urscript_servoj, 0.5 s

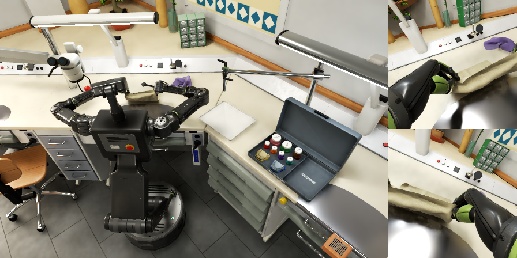R joints 94 43 -91 118 48 -65 91, 517 -65 96, 17 31 -93, 98 0 18, 0, tips 13 62 115, 20 52 124, 5 40 118, -10 43 56, -22 42 51. L joints 72 59 -67 122 51 -58 74, 513 150 99, 19 -42 -89, -98 -2 -20, 0, tips 19 -54 119, 31 -56 126, 5 -43 120, -10 -43 56, -22 -42 51. Torso joints 357. Base. Camera -938 -536 1235, 69 10 -71, 8 -99 -6
servoj([1.6319, 0.7438, -1.5882, 2.0594, 0.8298, -1.1313, 1.5836]) # right
rq_move(255) # right
set_thumb([0.013, 0.062, 0.115]) # right
set_index([0.020, 0.052, 0.124]) # right
set_middle([0.005, 0.040, 0.118]) # right
set_ring([-0.010, 0.043, 0.056]) # right
set_little([-0.022, 0.042, 0.051]) # right
servoj([1.2517, 1.0351, -1.1681, 2.1218, 0.8928, -1.0116, 1.2935]) # left
rq_move(255) # left
set_thumb([0.019, -0.054, 0.119]) # left
set_index([0.031, -0.056, 0.126]) # left
set_middle([0.005, -0.043, 0.120]) # left
set_ring([-0.010, -0.043, 0.056]) # left
set_little([-0.022, -0.042, 0.051]) # left
set_torso([0.357])
set_base([0.000, 0.000, 0.0000])

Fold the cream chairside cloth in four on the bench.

servoj([1.6586, 0.6520, -1.5635, 1.7636, 1.1499, -1.0960, 1.3330]) # right
set_thumb([0.019, 0.072, 0.108]) # right
set_index([0.020, 0.036, 0.118]) # right
set_middle([0.005, 0.038, 0.117]) # right
set_ring([-0.011, 0.043, 0.055]) # right
servoj([1.3717, 0.8914, -1.2054, 1.8215, 1.1927, -1.1056, 1.1010]) # left
set_thumb([0.020, -0.075, 0.106]) # left
set_index([0.020, -0.037, 0.117]) # left
set_middle([0.005, -0.036, 0.116]) # left
set_ring([-0.011, -0.043, 0.056]) # left
set_little([-0.021, -0.041, 0.051]) # left
